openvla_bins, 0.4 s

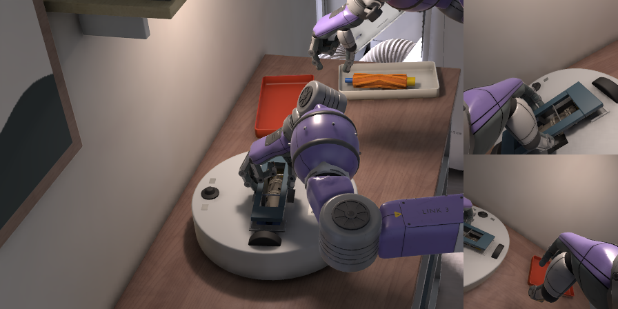R 211 -186 1616, 11 80 59, -93 -13 34, 26, tips 15 18 124, 15 75 125, 6 43 74, -10 40 66. L 81 55 1531, 10 80 59, 98 2 -19, 54, tips 15 -12 125, 23 -81 125, 6 -81 125, -10 -43 56. Base. Camera 1064, -11 -80 -59

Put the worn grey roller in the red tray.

119 143 122 128 126 126 68 128 128 128 128 128 128 128 128 128 128 128 128 124 121 119 128 128 128 106 128 128 128 128 128 128 128 128 128 128 128 128 128 128 128
